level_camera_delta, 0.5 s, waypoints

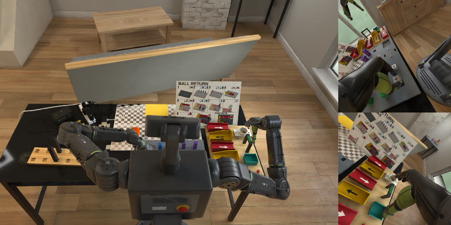R 493 1025 872, 0 100 -2, -5 2 100, 96, tips 15 -12 123, 21 106 124, 4 106 125, -13 107 122, -28 104 102. L -39 1183 758, 1 99 -16, -100 0 -5, 7, tips 15 -31 124, 15 -60 125, 7 -45 62, -11 -43 56, -22 -42 51. Base. Camera 1247, 3 71 70, 100 -5 0

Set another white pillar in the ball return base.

Rt500500500i500500500m500500500r500500500l500500500 L499503500500500500493t502487496i502513496m500500500r500500500l501500500 B500500500
